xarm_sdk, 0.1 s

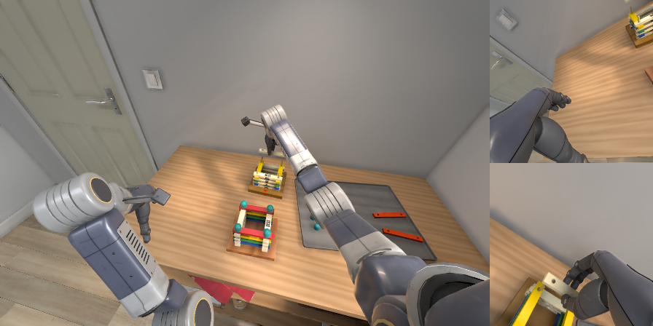R 728 -288 152, 0 0 -100, 86 -51 0, 13, tips 15 33 124, 24 60 125, 6 61 125, -10 42 56, -22 42 51. L 456 143 203, 0 0 -100, -99 12 0, 96, tips 15 12 123, 21 -106 124, 4 -106 125, -13 -107 122, -28 -104 102. Base. Camera 117 -22 626, 75 -19 -64, -24 -97 0
right.set_servo_cartesian([728.1, -288.1, 152.1, 179.9, 0.2, 59.3])
right.set_gripper_position(113)
right.move_thumb(14.7, 32.9, 124.0)
right.move_index(23.6, 60.5, 125.1)
right.move_middle(6.0, 60.8, 125.0)
right.move_ring(-9.7, 42.2, 56.1)
right.move_little(-22.0, 41.7, 51.0)
left.set_servo_cartesian([455.9, 143.3, 203.3, 180.0, 0.2, -96.8])
left.set_gripper_position(850)
left.move_thumb(15.1, 12.0, 123.1)
left.move_index(21.1, -105.7, 124.2)
left.move_middle(4.0, -106.2, 125.3)
left.move_ring(-12.5, -106.9, 121.5)
left.move_little(-28.1, -104.4, 102.2)
base.move(0.0, 0.0, 0.0)

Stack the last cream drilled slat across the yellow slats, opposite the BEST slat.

right.set_servo_cartesian([728.1, -288.4, 151.6, 179.9, 0.2, 59.3])
right.set_gripper_position(5)
right.move_thumb(17.0, 52.2, 117.3)
right.move_index(22.0, 51.3, 122.2)
right.move_middle(5.6, 51.9, 121.1)
right.move_ring(-9.9, 41.5, 56.3)
right.move_little(-21.4, 40.9, 51.8)
left.set_servo_cartesian([455.8, 143.2, 203.3, 180.0, 0.2, -96.8])
base.move(-0.1, -0.2, 0.0)
